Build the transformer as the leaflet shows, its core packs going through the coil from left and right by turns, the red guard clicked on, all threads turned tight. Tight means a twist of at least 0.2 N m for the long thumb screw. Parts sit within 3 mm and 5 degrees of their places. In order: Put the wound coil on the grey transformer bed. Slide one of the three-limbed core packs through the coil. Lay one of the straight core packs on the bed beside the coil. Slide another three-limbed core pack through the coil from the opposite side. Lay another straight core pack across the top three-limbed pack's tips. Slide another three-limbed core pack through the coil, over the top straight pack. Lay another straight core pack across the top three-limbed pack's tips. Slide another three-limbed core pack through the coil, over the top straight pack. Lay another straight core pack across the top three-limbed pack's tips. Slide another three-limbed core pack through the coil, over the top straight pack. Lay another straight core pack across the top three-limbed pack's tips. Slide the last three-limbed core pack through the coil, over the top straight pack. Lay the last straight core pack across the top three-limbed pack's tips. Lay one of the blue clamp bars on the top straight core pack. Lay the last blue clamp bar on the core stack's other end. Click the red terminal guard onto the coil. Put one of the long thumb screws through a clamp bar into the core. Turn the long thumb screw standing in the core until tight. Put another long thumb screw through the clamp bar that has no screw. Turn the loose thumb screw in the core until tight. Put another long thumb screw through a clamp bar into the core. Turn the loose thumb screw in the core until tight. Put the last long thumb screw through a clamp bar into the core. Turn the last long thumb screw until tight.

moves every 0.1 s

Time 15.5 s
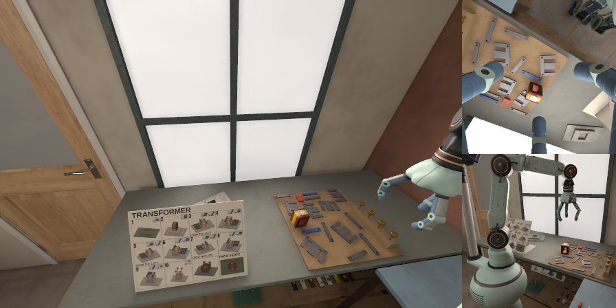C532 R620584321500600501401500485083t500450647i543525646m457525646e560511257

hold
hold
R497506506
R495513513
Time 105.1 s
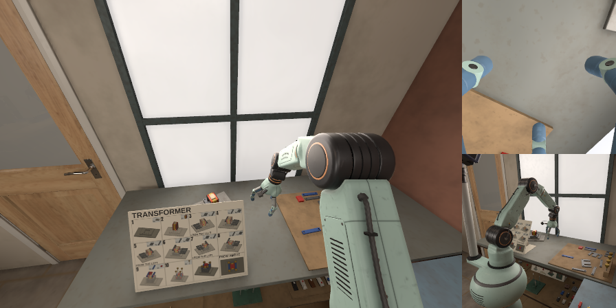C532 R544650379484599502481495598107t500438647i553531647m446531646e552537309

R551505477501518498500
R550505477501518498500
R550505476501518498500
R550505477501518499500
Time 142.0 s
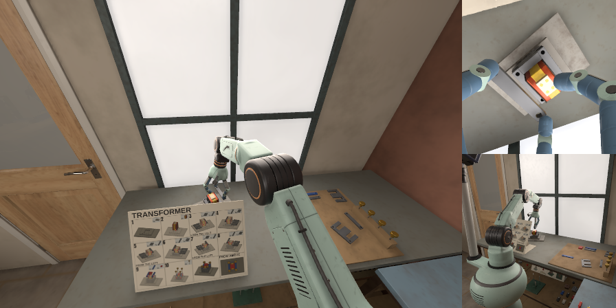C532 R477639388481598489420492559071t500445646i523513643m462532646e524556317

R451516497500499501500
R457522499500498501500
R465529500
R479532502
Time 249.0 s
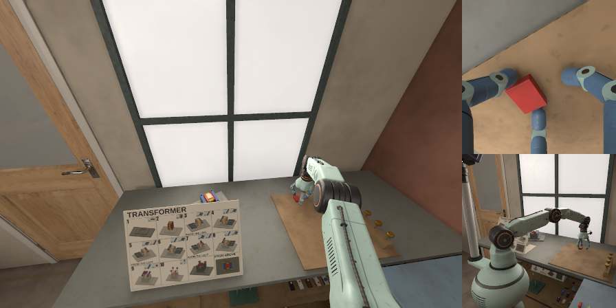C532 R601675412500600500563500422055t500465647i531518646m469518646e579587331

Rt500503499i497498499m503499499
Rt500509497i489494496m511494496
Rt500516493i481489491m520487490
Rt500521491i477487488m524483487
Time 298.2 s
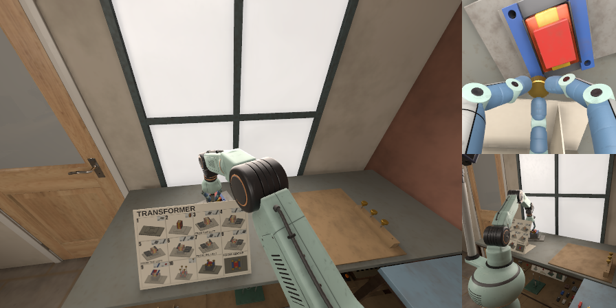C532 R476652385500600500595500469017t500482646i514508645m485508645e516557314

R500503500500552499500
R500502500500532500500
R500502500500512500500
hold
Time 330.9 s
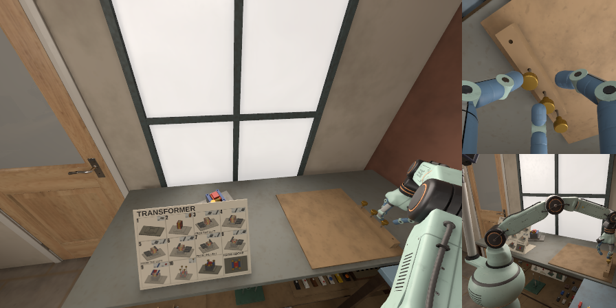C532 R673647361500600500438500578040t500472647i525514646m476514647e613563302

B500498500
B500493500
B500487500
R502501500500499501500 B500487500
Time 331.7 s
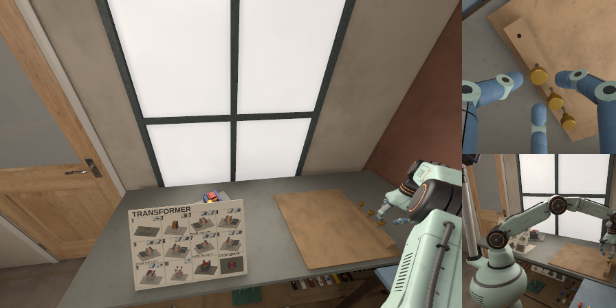C532 R674647361499600500437499578040t500472647i525514646m476514647e614563302

hold
hold
hold
hold
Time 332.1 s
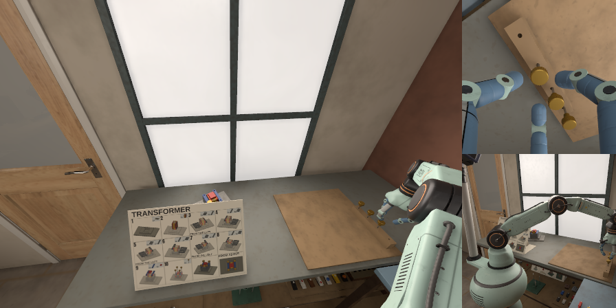C532 R673647361499600500437499578040t500472647i525514646m476514647e613563302

hold
hold
R500508502
R500516503
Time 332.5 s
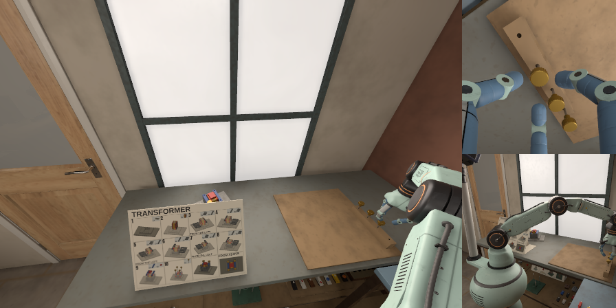C532 R673649361499600500437499578040t500472647i525514646m476514647e613564303

R501519503
R501518502
R500515501
R500510500
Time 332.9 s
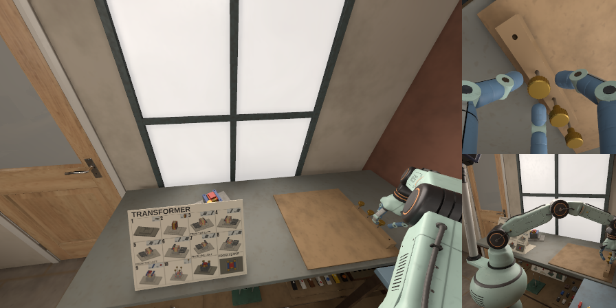C532 R673657362499600500437499578040t500472647i525514646m476514647e614568304

R500505500
R500503500
hold
hold
Rt500505500i496498500m505498500
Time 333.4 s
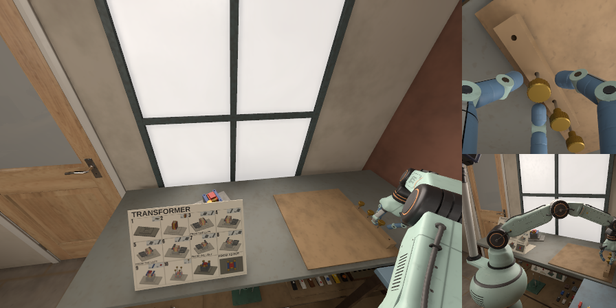C532 R673658362499600500437499578040t500472647i525514646m476514647e614568304

hold
Rt500505500i496498500m504498500
Rt500505500i496498500m504497500
Rt500505500i496498500m504497500
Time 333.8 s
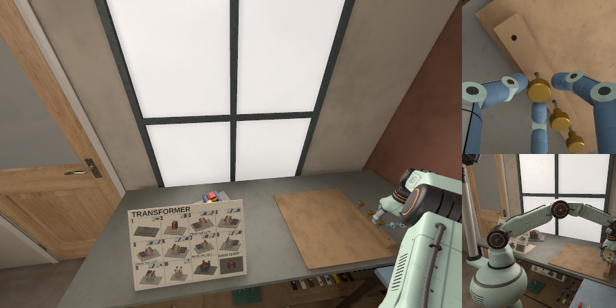C532 R673658362499600500437499578030t500477647i521512647m480512647e614568304

Rt500505500i496498500m504497500
Ri496498500m505497500
Rt500499500i496497500m505497500
Rt500504498i496497498m504498498
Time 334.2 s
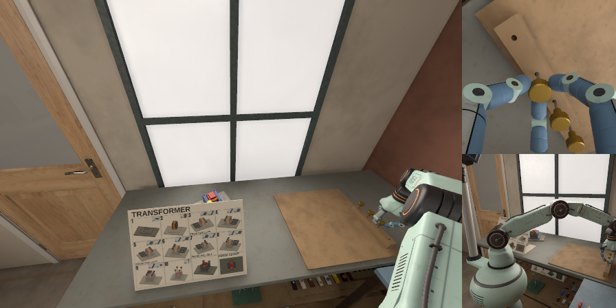C532 R673658362499600500437499578022t500481647i517510647m484509647e614568304

Rt500511495i488493493m512494493
Rt500518491i481490488m519490488
Rt500518491i479488487m521488487
Rm520488487
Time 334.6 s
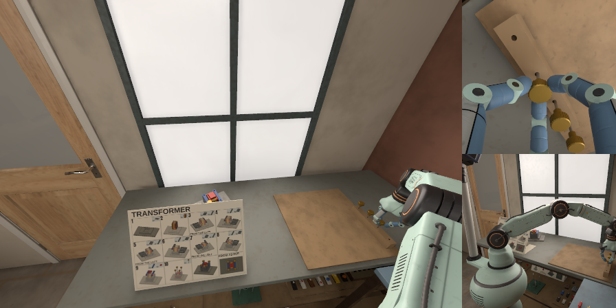C532 R673658362499600500437499578019t500483646i516509646m486508646e614568304

hold
R500499500
R500497500
R500495500
R500493500
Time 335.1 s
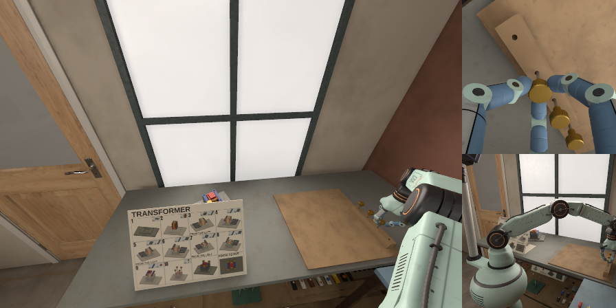C532 R673656362499600500437499578019t500483646i516509646m486508646e614568304

R500491500
R500488500
R500485500
R500483500
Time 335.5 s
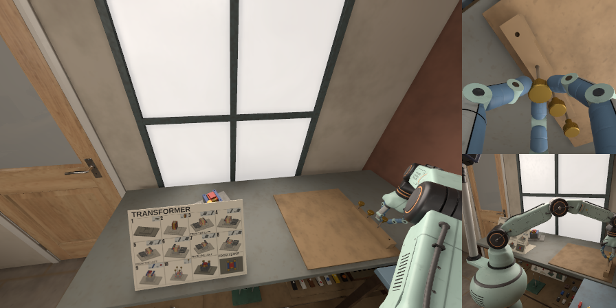C532 R673652362499600500437499578019t500483646i516509646m486508646e614566303

R500482500
R500482500
R500485500
R500492500
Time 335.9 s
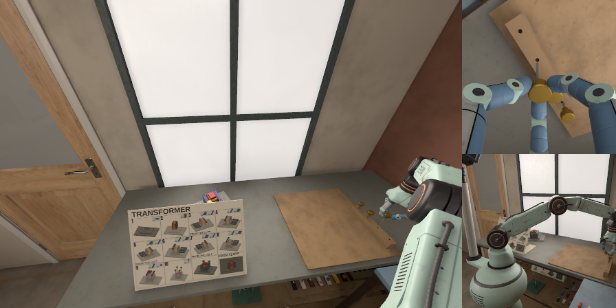C532 R673644362499600500437499578019t500483646i516509646m486508646e613563302

hold
hold
R497491501
R491483502500499500500
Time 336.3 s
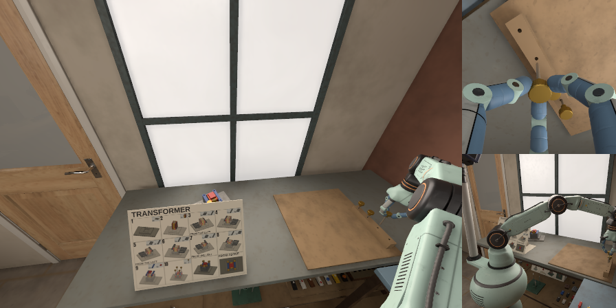C532 R672641362499600500437499578019t500483646i516509646m486508646e612562302

R479482504500496500500
R467486505500492500500
R457491507500488500500
R449495509499485500500
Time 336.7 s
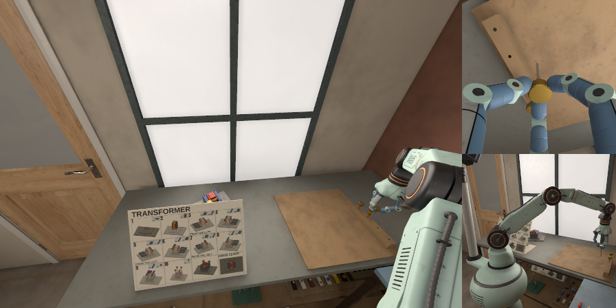C532 R657636365500600500426500568019t500483646i516509646m486508646e603551301

R446497510499483500500
R444497510500481500500
R445497510500481501500
R445498510499480501500
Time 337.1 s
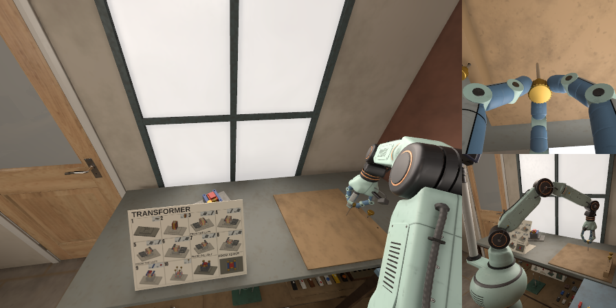C532 R632635369500600500410500544019t500483646i516509646m486508646e590540301

R446498509499479500500
R445498510500478500500
R445498510499477501500
R444498510499476501500
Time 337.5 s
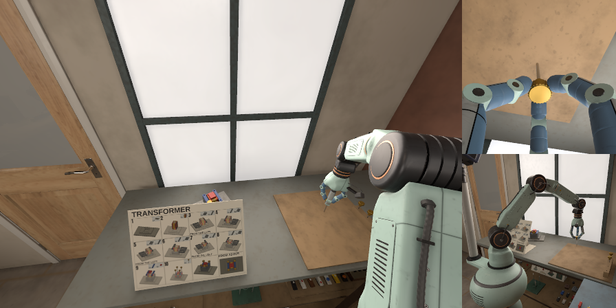C532 R607634373501600499401501510019t500483646i516509646m486508646e577534301

R446498510500476501500
R446498510499476501500
R445498510499476501500
R446498510500476501500
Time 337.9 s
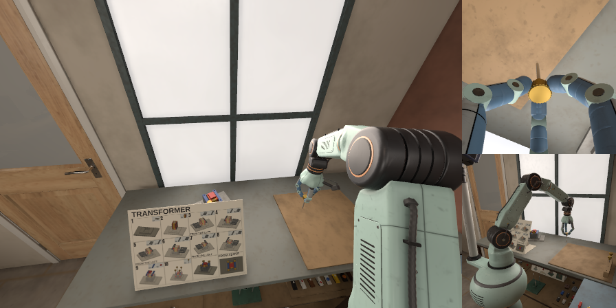C532 R583633377501600498404500474019t500483646i516509646m486508646e566532301

R445498510500476501500
R445498510499475501500
R445498510499475501500
R445498510499476501500
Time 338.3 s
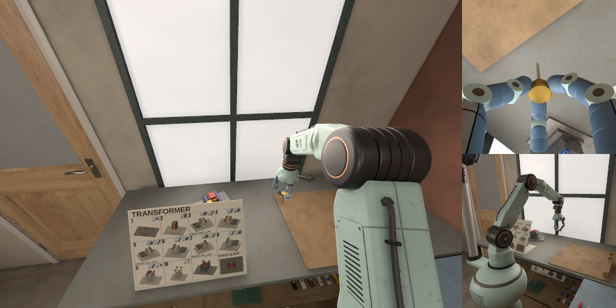C532 R558633380502600497420500440019t500483646i516509646m486508646e556532303

R444498511499476501500
R445498511499477501500
R446498510500478501500
R446498510500478501500
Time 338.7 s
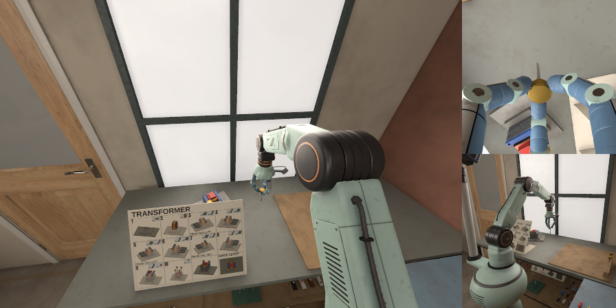C532 R533632385502600497446499416019t500483646i516509646m486508646e546536306

R446498510499479501500
R445498510499480501500
R445499510500481501500
R445499510500482502500
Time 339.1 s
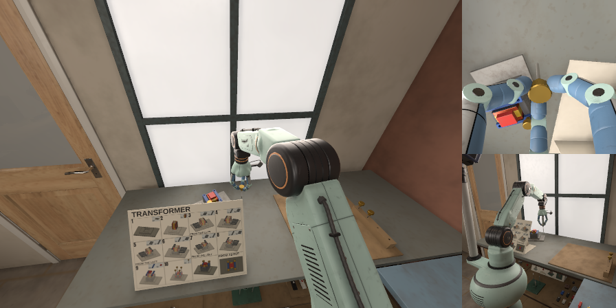C532 R509631388503600496475497403019t500483646i516509646m486508646e534542311

R448500510499484502500
R451502510499486501500
R458506508500489501500
R467510506500492501500
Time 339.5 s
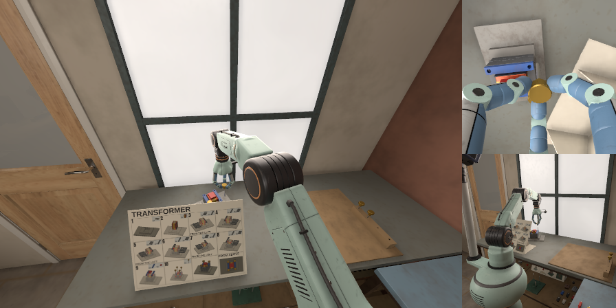C532 R490632391502600496493496400019t500483646i516509646m486508646e523554316

R480514504500496501500
R491516502
R497510500
hold
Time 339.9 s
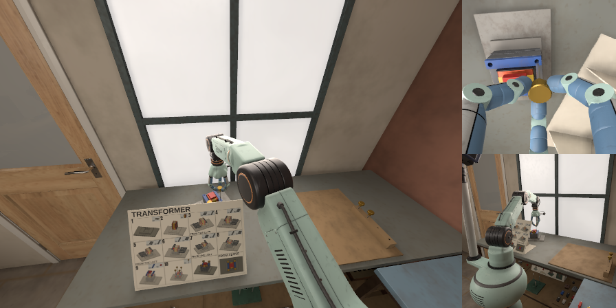C532 R484638392502600496497496400019t500483646i516509646m486508646e520559318

hold
hold
R500500501500499500500
R500502501501499499500
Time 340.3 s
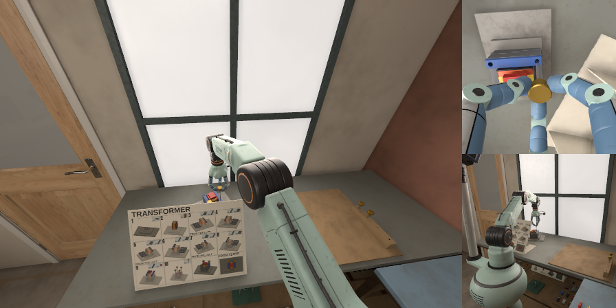C532 R484638393502600496497496400019t500483646i516509646m486508646e520559318

R500504500501499499500
R500505499
R500505500
R500505500
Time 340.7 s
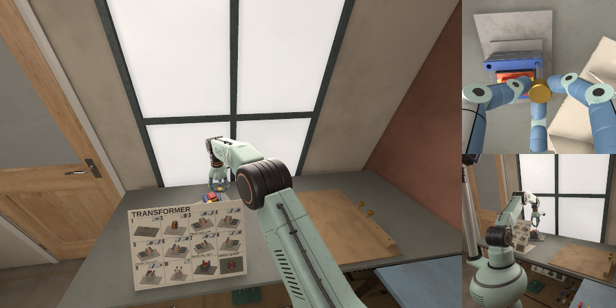C532 R484640392503600497498497400019t500483646i516509646m486508646e520560318

R500505500t500516492i480487487m519487487
R500505500
R500506500
R501506500
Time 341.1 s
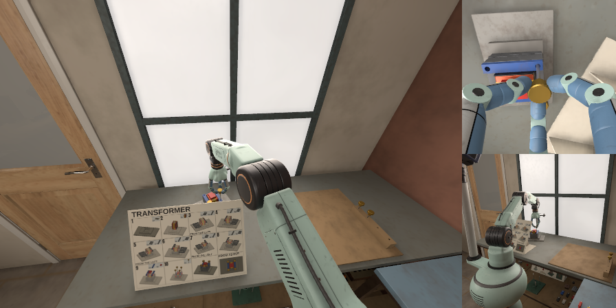C532 R484643392503600497498497400019t500483646i516509646m485507646e519560318

R501505500
R500505500
R500505500
R500505500
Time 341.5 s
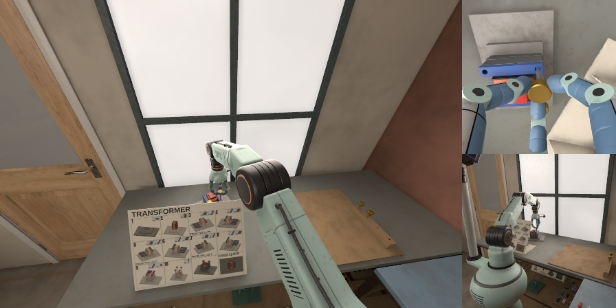C532 R484645392503600496498497400019t500483646i516509646m485507646e519561318

R500505500
R500505500
R500505500
R500505500
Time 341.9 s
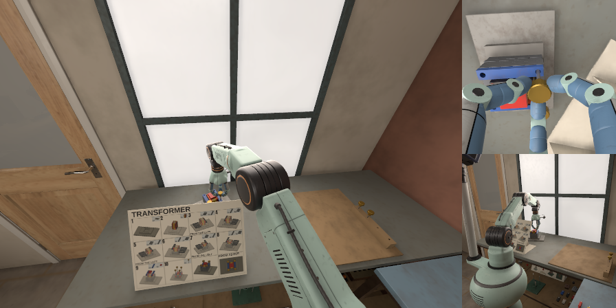C532 R484647392503600496498497400019t500483646i516509646m485507646e519562319

R500505500
R500505500
R500505500
R500505500
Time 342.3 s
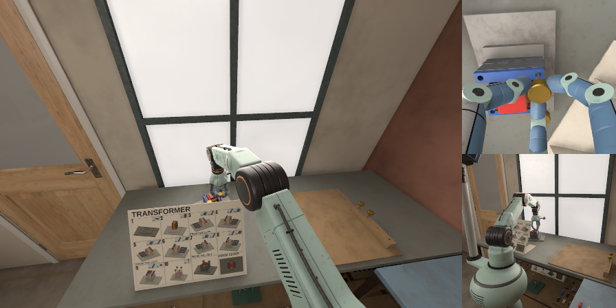C532 R484650393503600497498497400019t500483646i516509646m485507646e519563319

R500506500
R500506500
R500505500
R500505500
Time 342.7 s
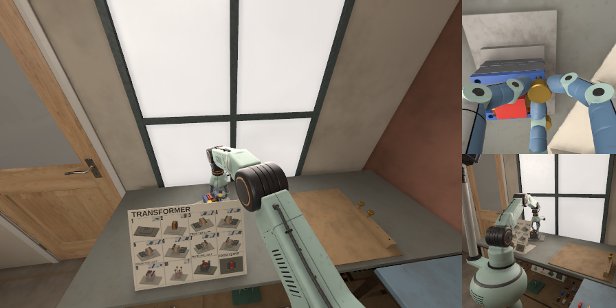C532 R484652393503600496498497400019t500483646i516509646m485507646e519564320

R500505500
R500505500
R500505500
hold
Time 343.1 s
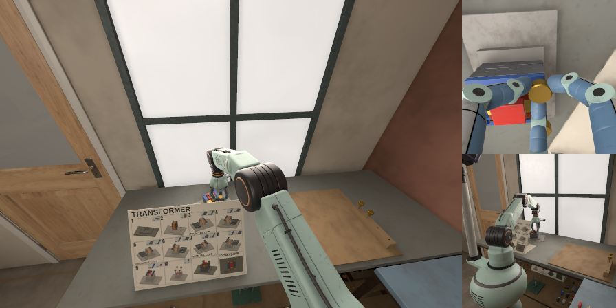C532 R484654392503600497498497400018t500483646i516509646m486508646e519565320

R500500500
R500500501
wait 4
Rt500514494i482488489m518489489
R499500501t500507498i491494496m509495496
Rt500499500i501500500m499500500
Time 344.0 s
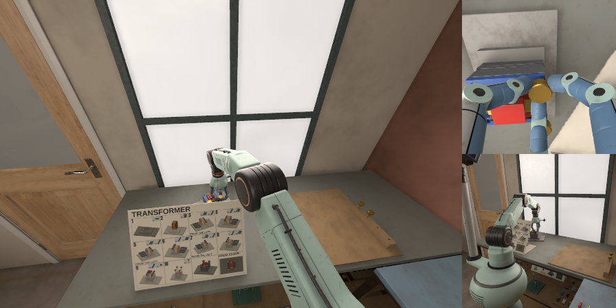C532 R484654393503600497498497400020t500483646i517510646m485508646e519564320

Rt500497500i502501500m498501500
Rt500497499i502501499m497501499
Rm498500500
Rt500499500m499500500
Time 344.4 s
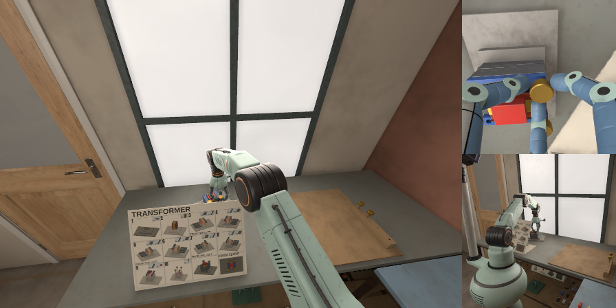C532 R484654393503600497498497400026t500480646i520511646m483509646e519565320

R501497500502500501500
R501492499503500502500
R501490498503501502500
R500492499t500501501i500500501m501500501
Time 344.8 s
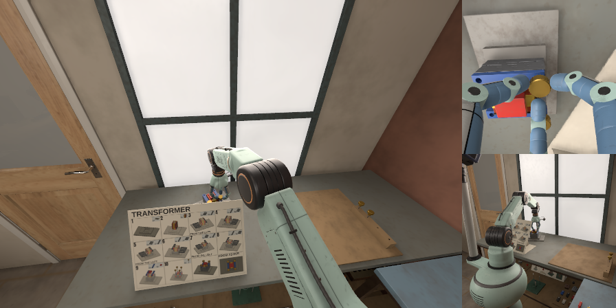C532 R485651392500600500497500400026t500480646i520511646m483509646e520560318

R500495500i497499501
R500498500t500501500m501500500
Rt500503499i497499499m504498499
Rt500501500i498499500m501500500
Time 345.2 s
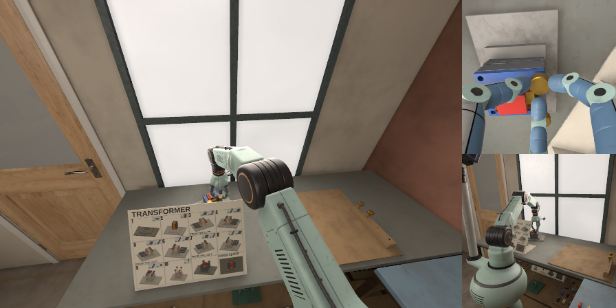C532 R485650392500600500497500400021t500482646i517510646m485509646e520559318

R500503500i499499500
R500506500t500502500m502499500
R500507500t500502499i498499499m503498499
R500504500t500506498i493496497m508496497
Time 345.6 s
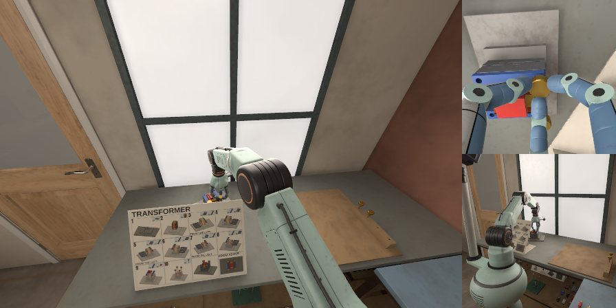C532 R485652392500600500497500400019t500483646i516510646m485508647e520560318

R500504500500517500500t500505498
R500504500500540500500m507496497
R500503500500553500500m506496497
R500503500500557500500
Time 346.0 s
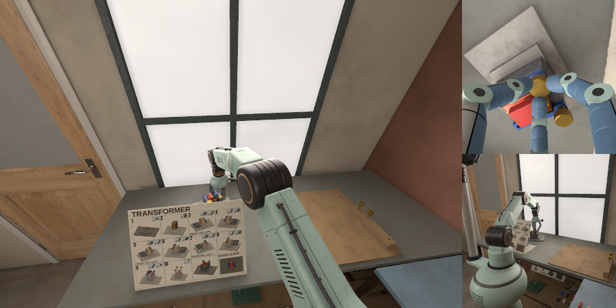C532 R484652392500600500441500419017t500483646i516508646m487508646e520560318

R500504500500557500500m505496497
R500504500500556500500
R500503500500556500500
R500503500500557500500
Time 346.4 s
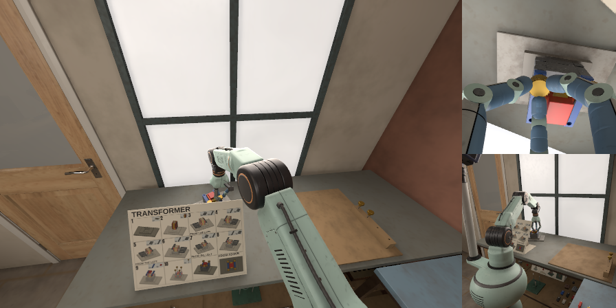C532 R485652393500600500400500492017t500483646i516508646m487508646e520560318

R499503500500556500500
R499503500500557500500
R499503500500557500500i493499498
R499503500500557500500
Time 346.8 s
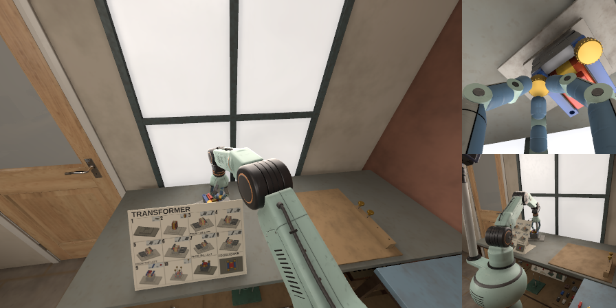C532 R485652393500600500428500570017t500483646i515508646m486507646e520560318

R499503500500557500500
R499504500500556500500
R499504500500557500500
R498503500500556500500
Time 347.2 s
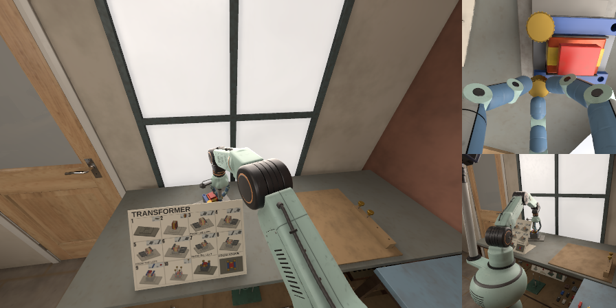C532 R485652392500600500505500600017t500483646i515509646m486507646e520560319

R498503500500556500500i496498498
R499503501500557500500
R499503501501558500500
R499503501501557500500
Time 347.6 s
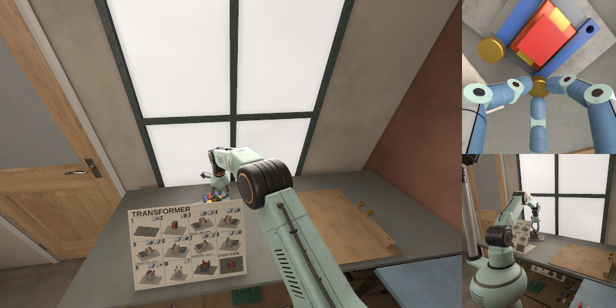C532 R485652392500600500572500569017t500483646i514509645m485507646e520560319

R499503501500556500500
R499503501500557500500
R499503501500557499500
R499503501500557499500
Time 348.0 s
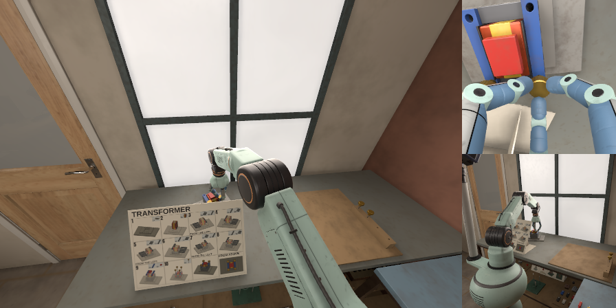C532 R485652392500600500598500480017t500484646i515509646m486508646e520560319

R499503501501556500500
R500503501501555500500
R500503501500540500500
R500503501500517499500
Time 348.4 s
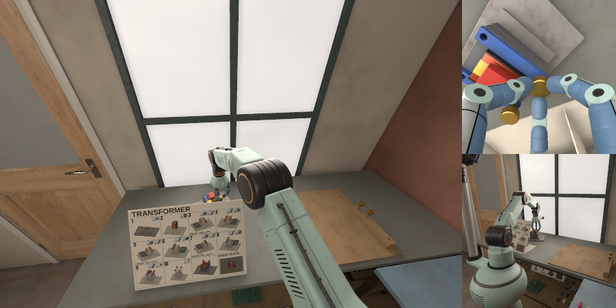C532 R485652392500600500565500424017t500484646i515509646m486509646e520560318

hold
hold
R500499500
R500496500500497500500t500501499i498499499m503498499
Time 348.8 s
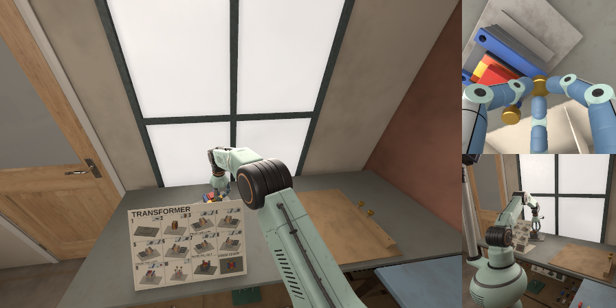C532 R485652392500600500564500423016t500485646i515509645m487508646e520560318

R500496500500478500500t500499500i501501500m499501500
R500497501500457501500t500495501i504502501m496503501
R500499500499447501500t500495501m495503501
R500500500499447500500t500495501
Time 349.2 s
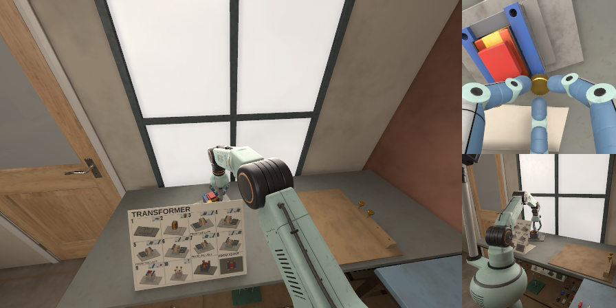C532 R485651392500600500597500478022t500481646i517510646m484510646e520559318

R500500500500447500500i502501501
R500500500500446500500m498501500
R500500500500446500500
R500500500499447500500
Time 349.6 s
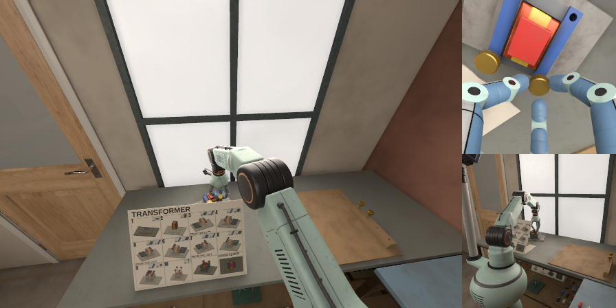C532 R485650392500600500583500556026t500479646i518511646m482511646e520559318

R500500500499447500500i501500500
R500500500500446501500
R500500500500447501500
R500500500499447500500
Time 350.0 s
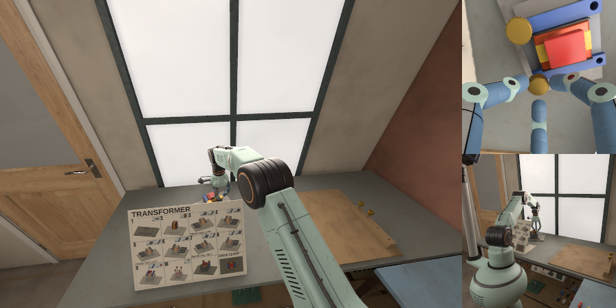C532 R485650392500600500526500597026t500479646i519511646m481511646e520559318

R500501500499446500500
R500500500500446500500
R500500500500446500500
R500500500499446500500
